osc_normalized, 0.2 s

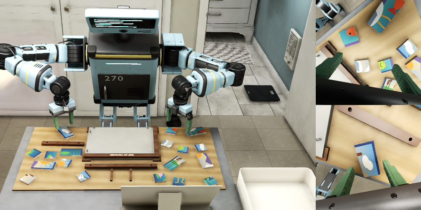R 351 -277 61, 0 0 -100, 57 -82 0, 63. L 405 257 102, 0 0 -100, 73 68 0, 110. Base. Camera 1920 44 1173, -84 6 -54, 5 100 4

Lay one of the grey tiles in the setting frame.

[0.000, -0.003, -0.011, 0.000, 0.000, 0.000, -0.14, 0.000, 0.000, 0.000, 0.000, 0.000, 0.000, -1.00, 0.000, 0.000, 0.000]
